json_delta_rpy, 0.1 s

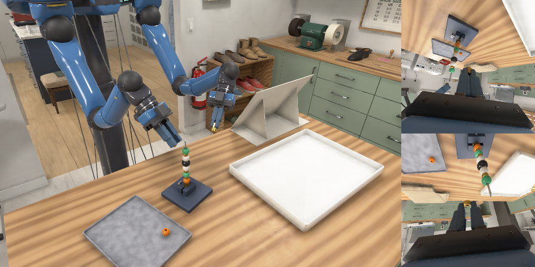R 657 -182 272, 67 15 -73, -22 98 0, 16. L 653 26 242, 27 -69 -67, 93 36 0, 5. Base. Camera 1186 -654 730, -57 64 -52, 75 66 0

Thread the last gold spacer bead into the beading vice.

{"right": {"position": {"x": -1.9, "y": 15.0, "z": 3.8}, "grip": 0.10}, "left": {"grip": 0.00}}
